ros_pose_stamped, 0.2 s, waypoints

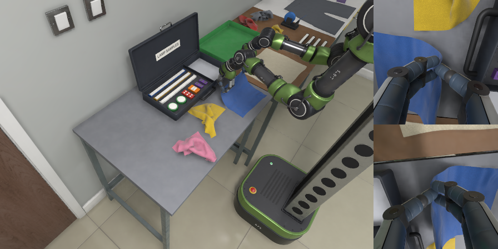R 541 -117 897, -4 0 -100, -100 -1 4, 0, tips 0 -6 145, 12 3 146, -12 4 147. L 538 93 889, -4 0 -100, 100 1 -4, 0, tips 0 7 145, 12 -3 147, -12 -4 147. Base. Camera 115 1000 1761, 37 -52 -77, -77 -63 5
right_pose: {position: {x: 0.5406, y: -0.1172, z: 0.8966}, orientation: {x: 0.712, y: -0.702, z: -0.014, w: 0.014}}
right_gripper: {position: 0.0000}
right_thumb: {thumb_x: 0.0000, thumb_y: -0.0060, thumb_z: 0.1447}
right_index: {index_x: 0.0115, index_y: 0.0029, index_z: 0.1461}
right_middle: {middle_x: -0.0115, middle_y: 0.0040, middle_z: 0.1468}
left_pose: {position: {x: 0.5381, y: 0.0934, z: 0.8890}, orientation: {x: -0.702, y: -0.712, z: 0.013, w: 0.014}}
left_gripper: {position: 0.0000}
left_thumb: {thumb_x: 0.0000, thumb_y: 0.0070, thumb_z: 0.1449}
left_index: {index_x: 0.0115, index_y: -0.0034, index_z: 0.1468}
left_middle: {middle_x: -0.0115, middle_y: -0.0042, middle_z: 0.1468}
base: {forward: 0.0000, left: 0.0000, turn_left: 0.000}

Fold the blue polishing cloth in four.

right_pose: {position: {x: 0.5478, y: -0.1170, z: 0.8924}, orientation: {x: 0.712, y: -0.702, z: -0.013, w: 0.013}}
right_thumb: {thumb_x: 0.0000, thumb_y: 0.0161, thumb_z: 0.1318}
right_index: {index_x: 0.0115, index_y: -0.0134, index_z: 0.1376}
right_middle: {middle_x: -0.0115, middle_y: -0.0153, middle_z: 0.1365}
left_pose: {position: {x: 0.5447, y: 0.0945, z: 0.8846}, orientation: {x: -0.702, y: -0.712, z: 0.012, w: 0.013}}
left_thumb: {thumb_x: 0.0000, thumb_y: -0.0032, thumb_z: 0.1400}
left_index: {index_x: 0.0115, index_y: 0.0058, index_z: 0.1428}
left_middle: {middle_x: -0.0115, middle_y: 0.0047, middle_z: 0.1429}
